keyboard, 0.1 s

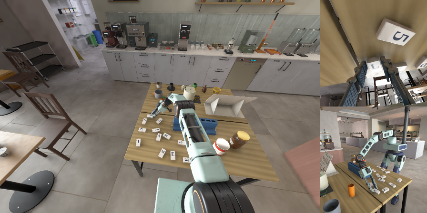R -69 797 674, -59 81 1, -1 0 -100, 39. Base. Camera 822, 0 71 70, 100 0 0

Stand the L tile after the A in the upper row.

> x14
